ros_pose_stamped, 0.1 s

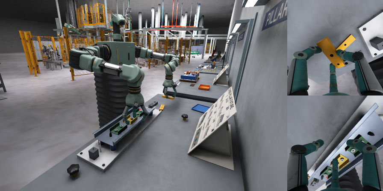R 542 -352 135, 0 0 -100, -96 -28 0, 69, tips 0 -42 147, 37 21 147, -37 21 146. L 455 146 105, 1 -1 -100, 6 -100 1, 50, tips 0 12 145, 33 -29 147, -33 -29 147. Base. Camera 980 -823 492, -59 73 -33, 78 63 1
right_pose: {position: {x: 0.5422, y: -0.3516, z: 0.1349}, orientation: {x: -0.802, y: 0.598, z: 0.003, w: 0.001}}
right_gripper: {position: 0.0687}
right_thumb: {thumb_x: 0.0000, thumb_y: -0.0423, thumb_z: 0.1466}
right_index: {index_x: 0.0366, index_y: 0.0211, index_z: 0.1467}
right_middle: {middle_x: -0.0367, middle_y: 0.0214, middle_z: 0.1463}
left_pose: {position: {x: 0.4549, y: 0.1459, z: 0.1048}, orientation: {x: 1.000, y: 0.029, z: 0.003, w: 0.003}}
left_gripper: {position: 0.0504}
left_thumb: {thumb_x: 0.0000, thumb_y: 0.0117, thumb_z: 0.1450}
left_index: {index_x: 0.0332, index_y: -0.0287, index_z: 0.1468}
left_middle: {middle_x: -0.0332, middle_y: -0.0289, middle_z: 0.1469}
base: {forward: 0.0000, left: 0.0000, turn_left: 0.000}

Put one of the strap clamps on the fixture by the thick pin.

right_pose: {position: {x: 0.5423, y: -0.3517, z: 0.1349}, orientation: {x: -0.802, y: 0.598, z: 0.003, w: 0.001}}
right_gripper: {position: 0.0688}
right_thumb: {thumb_x: 0.0000, thumb_y: -0.0427, thumb_z: 0.1465}
right_index: {index_x: 0.0367, index_y: 0.0214, index_z: 0.1466}
right_middle: {middle_x: -0.0367, middle_y: 0.0216, middle_z: 0.1463}
left_pose: {position: {x: 0.4350, y: 0.0919, z: 0.1136}, orientation: {x: 0.984, y: -0.176, z: 0.001, w: 0.003}}
left_gripper: {position: 0.0348}
left_thumb: {thumb_x: 0.0000, thumb_y: -0.0034, thumb_z: 0.1368}
left_index: {index_x: 0.0334, index_y: -0.0194, index_z: 0.1463}
left_middle: {middle_x: -0.0324, middle_y: -0.0186, middle_z: 0.1467}
base: {forward: -0.0001, left: 0.0000, turn_left: 0.000}
